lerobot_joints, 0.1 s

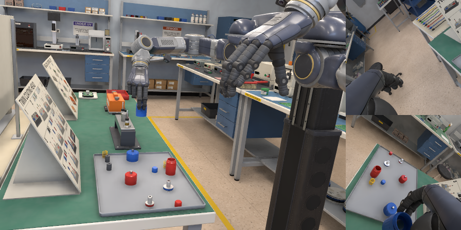R joints 71 91 -93 95 123 -67 -61, 438 -245 1042, 0 0 -100, 22 98 0, 33, tips 15 22 124, 24 70 125, 6 70 125, -10 43 56, -22 42 50. L joints 93 89 -45 111 94 -97 18, 362 380 1226, 0 0 -100, -100 0 0, 96, tips 15 12 123, 21 -106 124, 4 -106 125, -13 -107 122, -28 -104 102. Torso joints 637. Base. Camera 664 867 1314, -29 -92 -26, -96 28 8
{"right_j1.pos": 70.8, "right_j2.pos": 91.0, "right_j3.pos": -92.6, "right_j4.pos": 94.8, "right_j5.pos": 122.7, "right_j6.pos": -66.6, "right_j7.pos": -60.9, "right_grip.pos": 34, "right_thumb_x.pos": 15.4, "right_thumb_y.pos": 21.8, "right_thumb_z.pos": 124.2, "right_index_x.pos": 23.7, "right_index_y.pos": 69.8, "right_index_z.pos": 125.3, "right_middle_x.pos": 6.3, "right_middle_y.pos": 69.9, "right_middle_z.pos": 125.1, "right_ring_x.pos": -9.7, "right_ring_y.pos": 42.7, "right_ring_z.pos": 55.9, "right_little_x.pos": -21.9, "right_little_y.pos": 41.9, "right_little_z.pos": 50.5, "left_j1.pos": 93.4, "left_j2.pos": 89.0, "left_j3.pos": -44.6, "left_j4.pos": 111.4, "left_j5.pos": 94.4, "left_j6.pos": -97.5, "left_j7.pos": 18.2, "left_grip.pos": 100, "left_thumb_x.pos": 15.1, "left_thumb_y.pos": 12.0, "left_thumb_z.pos": 123.1, "left_index_x.pos": 21.1, "left_index_y.pos": -105.7, "left_index_z.pos": 124.2, "left_middle_x.pos": 4.0, "left_middle_y.pos": -106.2, "left_middle_z.pos": 125.3, "left_ring_x.pos": -12.5, "left_ring_y.pos": -106.9, "left_ring_z.pos": 121.5, "left_little_x.pos": -28.1, "left_little_y.pos": -104.4, "left_little_z.pos": 102.2, "t1.pos": 637.3, "forward.pos": 0.0, "left.pos": 0.0, "turn_left.pos": 0.0}

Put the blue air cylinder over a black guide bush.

{"right_j1.pos": 67.3, "right_j2.pos": 89.9, "right_j3.pos": -90.1, "right_j4.pos": 85.1, "right_j5.pos": 125.2, "right_j6.pos": -77.2, "right_j7.pos": -72.6, "right_grip.pos": 19, "right_thumb_x.pos": 16.3, "right_thumb_y.pos": 35.3, "right_thumb_z.pos": 121.3, "right_index_x.pos": 22.8, "right_index_y.pos": 62.8, "right_index_z.pos": 124.1, "right_middle_x.pos": 6.3, "right_middle_y.pos": 64.0, "right_middle_z.pos": 123.1, "right_ring_x.pos": -9.8, "right_ring_y.pos": 43.0, "right_ring_z.pos": 55.9, "right_little_x.pos": -21.6, "right_little_y.pos": 41.9, "right_little_z.pos": 50.4, "left_j1.pos": 93.4, "left_j2.pos": 89.0, "left_j3.pos": -44.6, "left_j4.pos": 111.4, "left_j5.pos": 94.4, "left_j6.pos": -97.5, "left_j7.pos": 18.2, "left_grip.pos": 100, "left_thumb_x.pos": 15.1, "left_thumb_y.pos": 12.0, "left_thumb_z.pos": 123.1, "left_index_x.pos": 21.1, "left_index_y.pos": -105.7, "left_index_z.pos": 124.2, "left_middle_x.pos": 4.0, "left_middle_y.pos": -106.2, "left_middle_z.pos": 125.3, "left_ring_x.pos": -12.5, "left_ring_y.pos": -106.9, "left_ring_z.pos": 121.5, "left_little_x.pos": -28.1, "left_little_y.pos": -104.4, "left_little_z.pos": 102.2, "t1.pos": 637.4, "forward.pos": 0.1, "left.pos": 0.0, "turn_left.pos": 0.0}
